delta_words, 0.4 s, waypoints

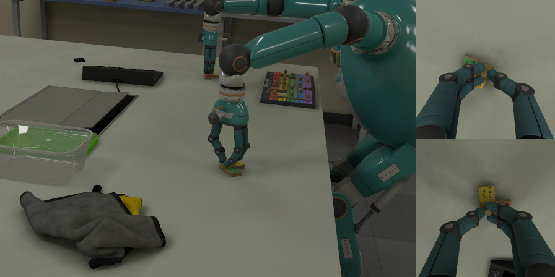R 36 509 2056, 0 100 0, 4 0 -100, 1, tips 0 -9 147, 12 9 147, -12 10 147. L 78 510 1207, 0 100 0, -80 0 60, 3, tips 0 11 146, 12 -9 147, -12 -9 147. Base. Camera 539, 2 36 93, 100 -7 0

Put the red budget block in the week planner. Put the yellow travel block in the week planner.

R up 5 cw 1 close 1t500503498i500498499m500498499 L up 7 tipaway 0 close 2t500498499i500502500m500502499 B500499500
